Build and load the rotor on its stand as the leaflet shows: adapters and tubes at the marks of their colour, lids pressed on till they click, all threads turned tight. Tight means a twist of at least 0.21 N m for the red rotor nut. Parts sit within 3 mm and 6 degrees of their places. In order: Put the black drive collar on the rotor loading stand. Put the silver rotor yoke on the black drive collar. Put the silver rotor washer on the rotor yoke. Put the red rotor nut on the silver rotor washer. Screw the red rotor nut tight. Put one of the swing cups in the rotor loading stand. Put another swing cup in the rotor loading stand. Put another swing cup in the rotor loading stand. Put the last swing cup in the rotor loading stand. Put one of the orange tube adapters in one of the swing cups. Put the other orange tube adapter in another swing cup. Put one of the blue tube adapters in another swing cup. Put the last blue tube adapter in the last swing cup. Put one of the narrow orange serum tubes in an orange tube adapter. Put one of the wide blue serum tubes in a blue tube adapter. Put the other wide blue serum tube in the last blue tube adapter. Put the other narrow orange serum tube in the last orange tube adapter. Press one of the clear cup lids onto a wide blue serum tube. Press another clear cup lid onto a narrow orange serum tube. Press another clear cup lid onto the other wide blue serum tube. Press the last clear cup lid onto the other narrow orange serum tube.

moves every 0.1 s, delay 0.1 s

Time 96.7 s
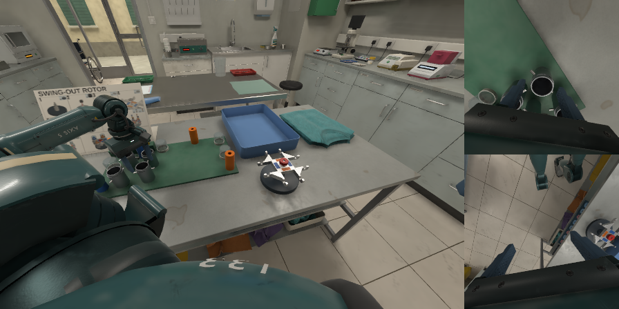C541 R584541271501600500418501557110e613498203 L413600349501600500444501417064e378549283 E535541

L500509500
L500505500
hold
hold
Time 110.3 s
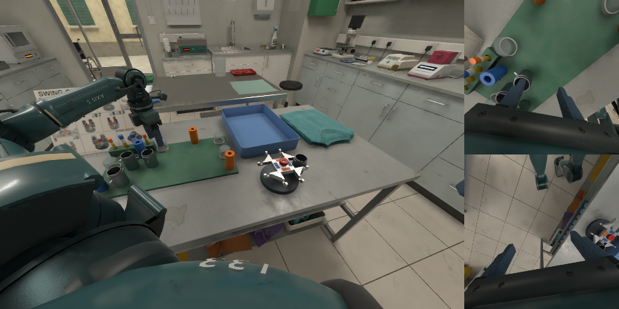C541 R584541271501600500418501557110e613498203 L422586367501600500573499432064e385541303 E535541

L469518503
L485520501
L496513501
L499505500
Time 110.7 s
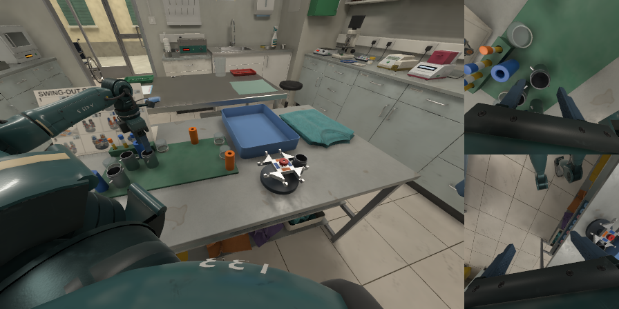C541 R584541271501600500418501557110e613498203 L410592368501600500573499432064e383544298 E535541

hold
hold
L500505501499500500500
L500512502
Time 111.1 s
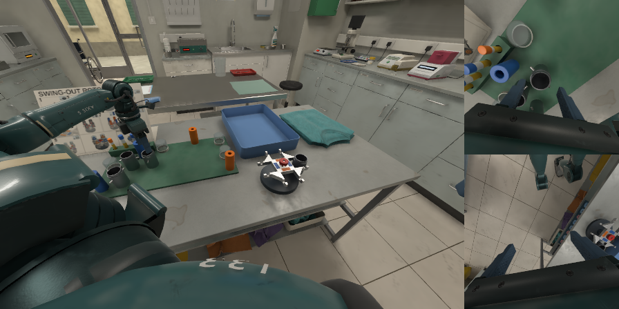C541 R584541271501600500418501557110e613498203 L410594368501600500573499432064e383544298 E535541

L500515502
L500516501
L500514500
L500511500
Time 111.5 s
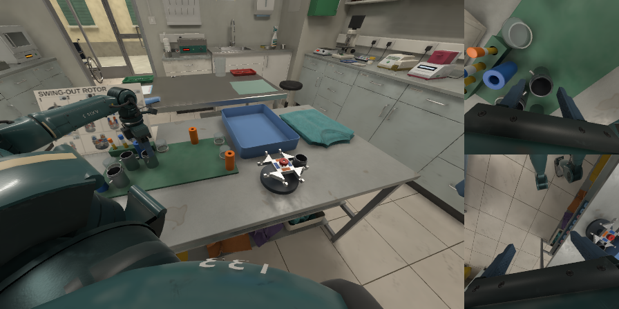C541 R584541271501600500418501557110e613498203 L410600369501600499573499432064e383544299 E535541

L500507500
L500504500
L500502500
hold
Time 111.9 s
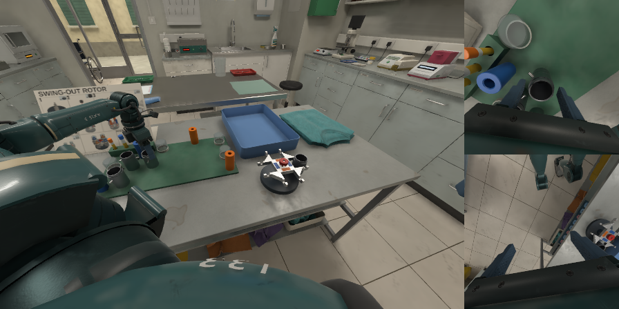C541 R584541271501600500418501557110e613498203 L410603369501600499573499432064e383544299 E535541

hold
L500500500500500500460
L500500500500500500460
L500500500500500500460
L500500500500500500460
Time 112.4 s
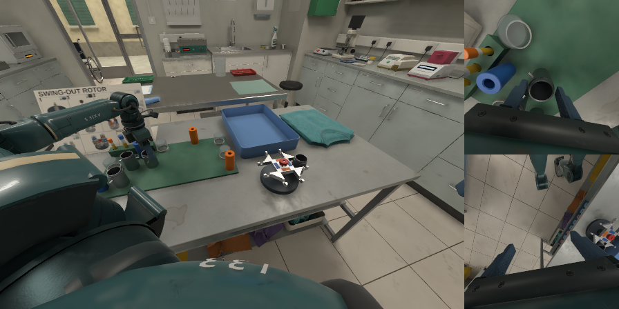C541 R584541271501600500418501557110e613498203 L410603369501600499573499432052e383544299 E535541

L500500500500500500490
L500500500500500500490
L500500500500500500490
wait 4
L501490500
L503479500500497500500
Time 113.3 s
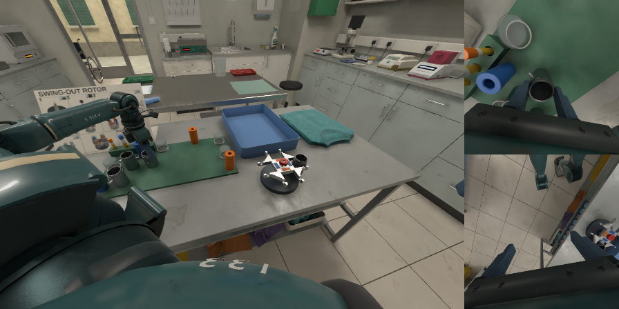C541 R584541271501600500418501557110e613498203 L410603369501600499573499432049e383543299 E535541

L510467500501492500500
L520460500500487501500e504499507
L532461500500484501500e508497515
L541467500500483500500
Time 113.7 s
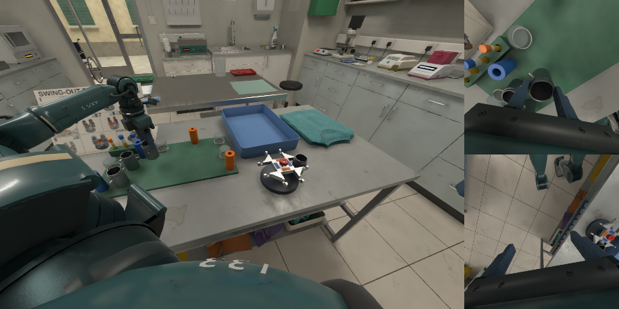C541 R584541271501600500418501557110e613498203 L416588369500600500582500443049e384543300 E535541

L546474500500483500500
L549478500500483500500
L551482500500483500500
L552485499500483499500
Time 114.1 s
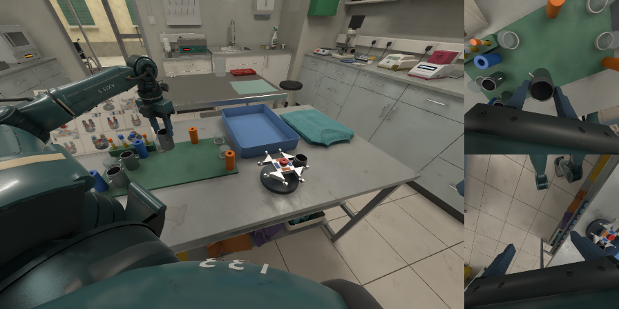C541 R584541271501600500418501557110e613498203 L436577369500600500594500465049e389539310 E535541

L553488499501483499500
L552490500501483500500
L553491500500483500500e530482525
L553492500500483500500
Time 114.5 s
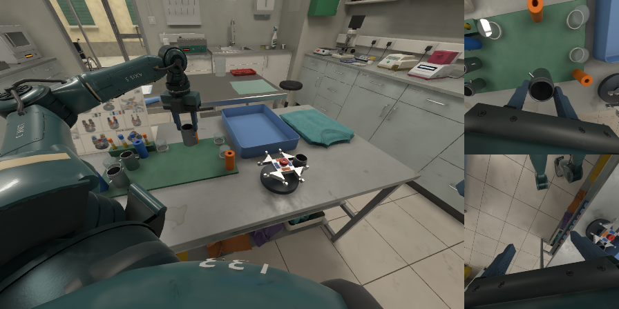C541 R584541271501600500418501557110e613498203 L459573369500600500600500490049e399533321 E535541

L554493500501483499500
L553496499500483499500
L554496500500483500500
L554497500500483500500
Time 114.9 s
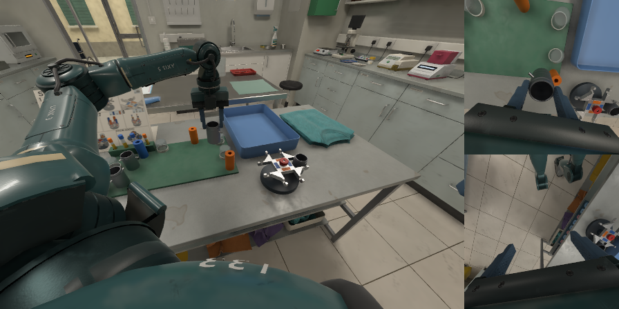C541 R584541271501600500418501557110e613498203 L479570369500600500599500513049e414526331 E535541

L554498500501483499500
L554499500501483499500e546489512
L554501499500483500500e548490509
L554502499500483500500e549493506
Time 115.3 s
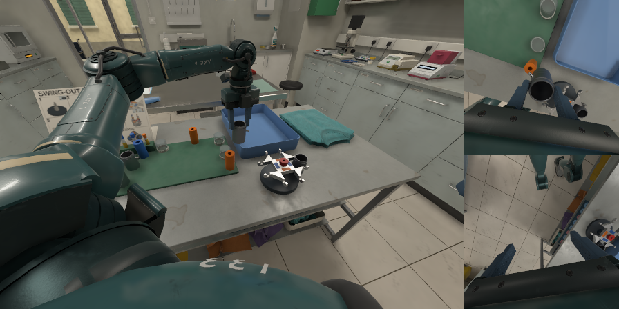C541 R584541271501600500418501557110e613498203 L502570369500600500593500537049e434522338 E535541

L553505500501483500500
L552506500501484499500
L550510499501484499500
L545514499500485500500
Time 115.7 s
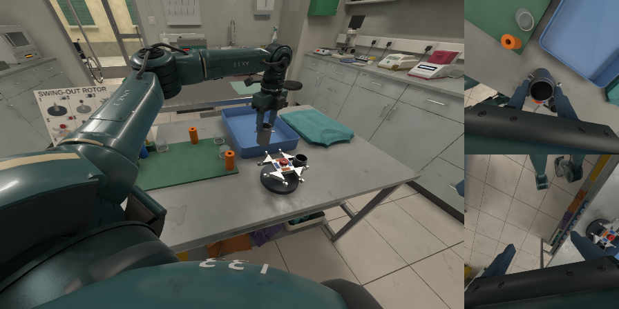C541 R584541271501600500418501557110e613498203 L525572369500600501581500559049e456520340 E535541

L529519500500489500500
L513520501
L502513501501498499500
hold
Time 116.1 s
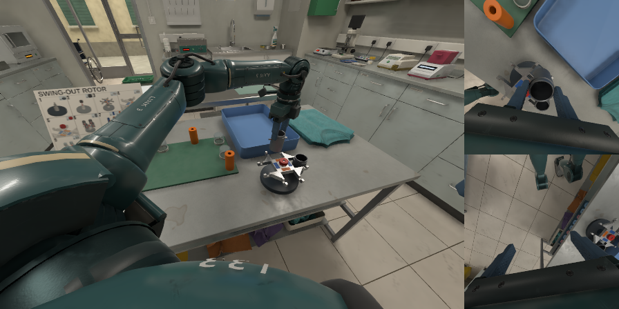C541 R584541271501600500418501557110e613498203 L539580368500600501570500572049e470524339 E535541

hold
hold
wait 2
L499504501499497500500
L499511501498495499500
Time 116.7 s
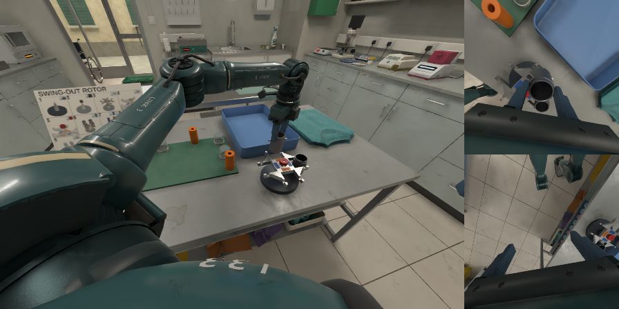C541 R584541271501600500418501557110e613498203 L539581368500600501569499572049e469525339 E535541

L499518501
L500522500
L500525500
L500525500
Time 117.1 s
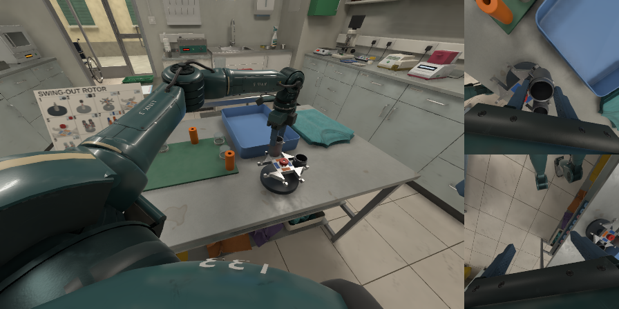C541 R584541271501600500418501557110e613498203 L539588369501600499566500575049e469528339 E535541

L500523500
L500519499
L500511499
hold
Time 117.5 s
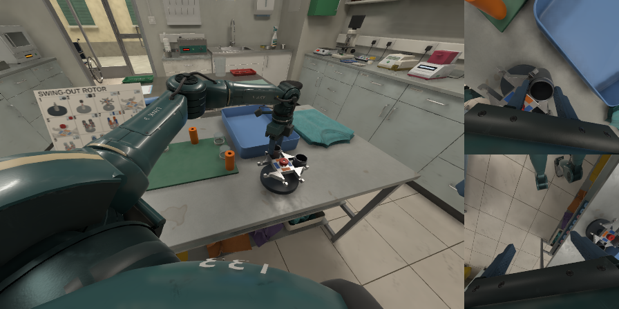C541 R584541271501600500418501557110e613498203 L539598369501600499566500575049e469533340 E535541

L500500500
hold
L500501500500500500511
hold
L500500500
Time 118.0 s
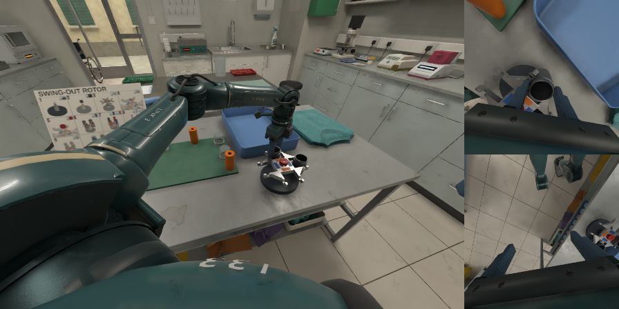C541 R584541271501600500418501557110e613498203 L539599369501600499566500575049e469533340 E535541

hold
hold
hold
L500490500
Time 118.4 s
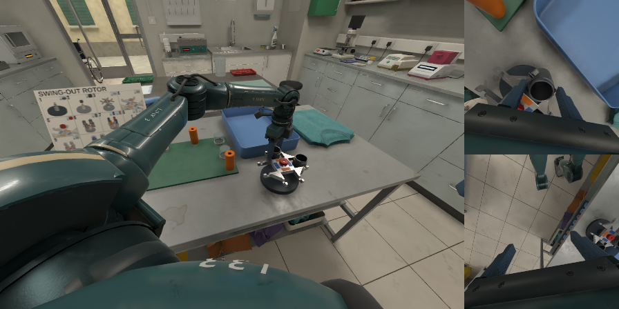C541 R584541271501600500418501557110e613498203 L539599369501600499566500575060e469533340 E535541

L497479500
L483474498500505500500
L467475495500510500500
L455480493500512500500
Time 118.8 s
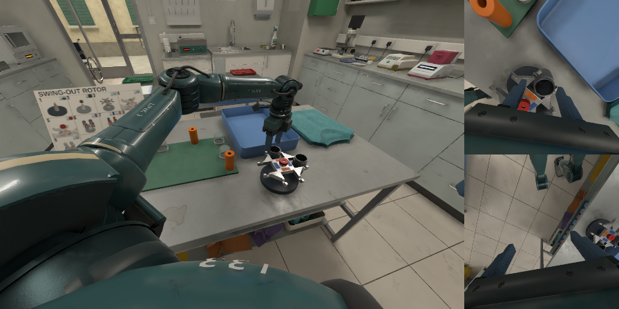C541 R584541271501600500418501557110e613498203 L534590368501600500570500572060e465530340 E535541

L449486491499513500504
L447491491499514500500
L446493491500514501500e448496493
L445495491500513501500e448498489
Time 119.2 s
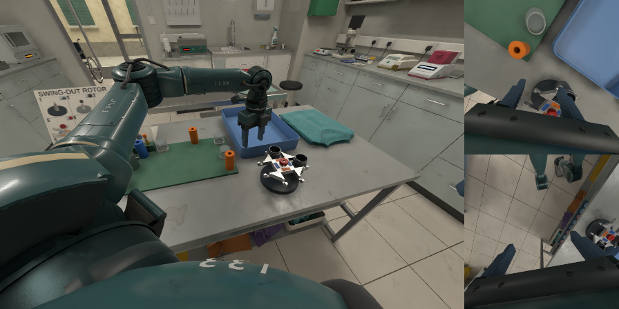C541 R584541271501600500418501557110e613498203 L515585365502600499581499559064e443527341 E535541

L446496491499513501500
L445497491499513501500
L445497491499514500500
L446498491500514500500
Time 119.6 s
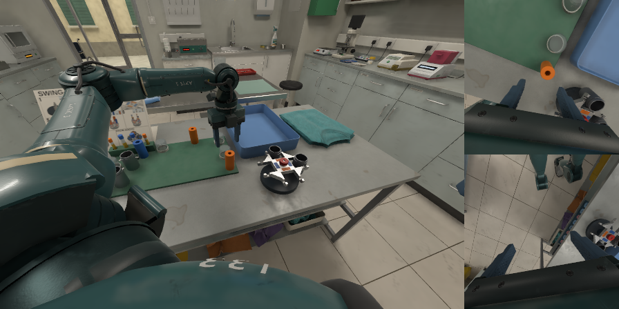C541 R584541271501600500418501557110e613498203 L492582361501600499591500542064e421527334 E535541

L445499491500513501500
L446499491500513501500
L446499491500513501500
L446500491499513501500
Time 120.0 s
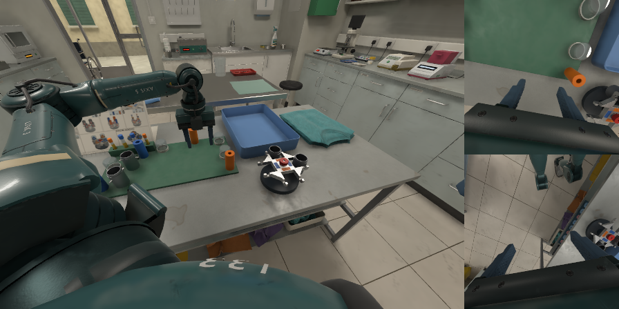C541 R584541271501600500418501557110e613498203 L465582356501600500598499520064e401533322 E535541

L446501491499513500500
L446501491500514500500
L447501491500514501500
L447502491500513501500e480518462
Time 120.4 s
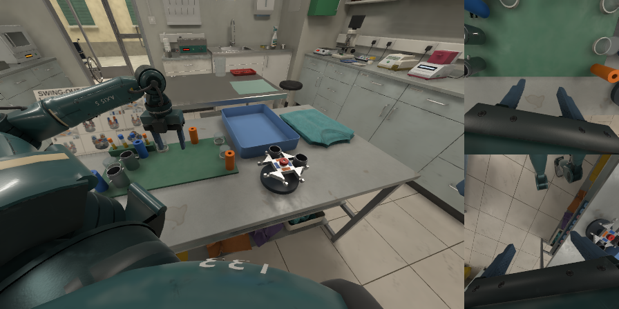C541 R584541271501600500418501557110e613498203 L442582352501600500600499500064e387541306 E535541

L446503491500513500500e483520461
L446504491500513500500e485510461
L446505491500513501500e487496463
L446506490500514501500e489488464
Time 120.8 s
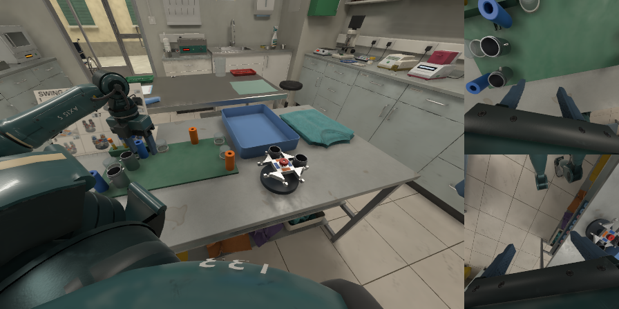C541 R584541271501600500418501557110e613498203 L419583348501600500598499481064e379548289 E535541

L448507491500514501500e491484466
L448510492500513501500
L454514492500512500500
L470518495500509500500
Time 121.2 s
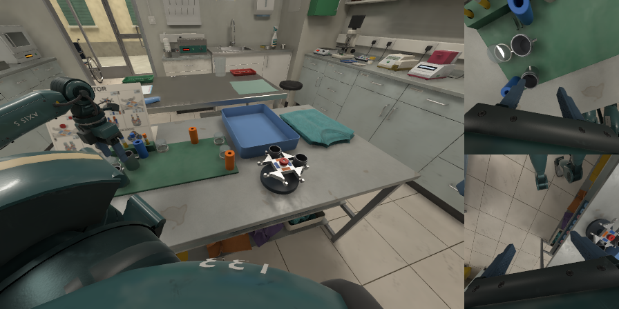C541 R584541271501600500418501557110e613498203 L397587345501600500592499462064e375542274 E535541

L486520497
L496513499500502501500
L499505500
L501501500500500500500
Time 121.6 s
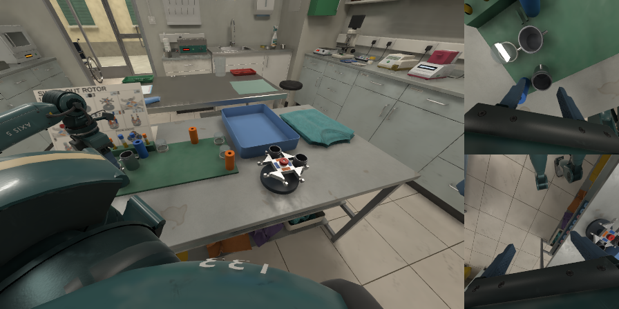C541 R584541271501600500418501557110e613498203 L391593343500600500590499456064e375542270 E535541

L501500500
L501501500
L500505500
L501511499501500500500
L501515500
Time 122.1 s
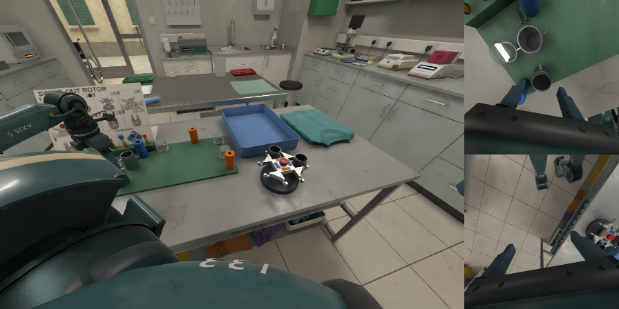C541 R584541271501600500418501557110e613498203 L391594343500600500590499456064e375542270 E535541

L500516500e500504498
L500514500e500504499
L500511500e500502499
L500507500e500503499
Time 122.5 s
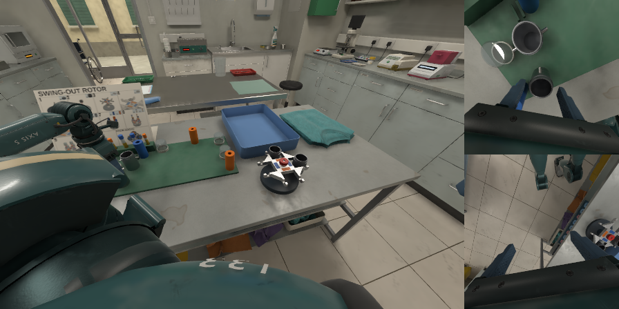C541 R584541271501600500418501557110e613498203 L391601343501600501590500456064e375543269 E535541

L500504501e500501500
L500502500
hold
hold
